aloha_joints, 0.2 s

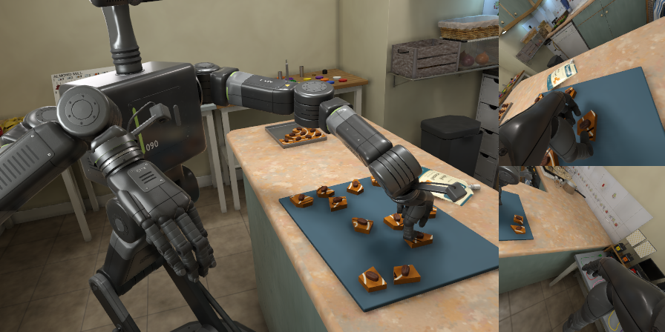R joints 66 64 -40 130 -113 98 -127, 402 -269 1132, 0 0 -100, 100 0 0, 96, tips 15 -12 123, 21 106 124, 4 106 125, -13 107 122, -28 104 102. L joints 84 10 -97 46 59 -99 122, 614 199 943, 0 0 -100, -9 -100 0, 19, tips 17 -24 106, 17 -70 108, 6 -44 74, -10 -40 66, -22 -39 60. Torso joints 353. Base. Camera 781 -538 1458, -58 69 -42, 79 60 -10
[1.458, 0.166, -1.688, 0.794, 1.031, -1.732, 2.121, 0.19, 0.017, -0.024, 0.106, 0.017, -0.070, 0.108, 0.006, -0.044, 0.074, -0.010, -0.040, 0.066, -0.022, -0.039, 0.060, 1.147, 1.116, -0.695, 2.267, -1.973, 1.709, -2.214, 1.00, 0.015, -0.012, 0.123, 0.021, 0.106, 0.124, 0.004, 0.106, 0.125, -0.013, 0.107, 0.122, -0.028, 0.104, 0.102, 0.353, 0.000, 0.000, 0.000]

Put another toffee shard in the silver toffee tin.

[1.443, 0.170, -1.689, 0.794, 1.024, -1.720, 2.126, 0.12, 0.018, -0.028, 0.106, 0.018, -0.066, 0.108, 0.006, -0.044, 0.074, -0.010, -0.041, 0.066, -0.021, -0.039, 0.060, 1.148, 1.115, -0.696, 2.267, -1.974, 1.710, -2.214, 1.00, 0.015, -0.012, 0.123, 0.021, 0.106, 0.124, 0.004, 0.106, 0.125, -0.013, 0.107, 0.122, -0.028, 0.104, 0.102, 0.353, 0.000, 0.000, 0.000]
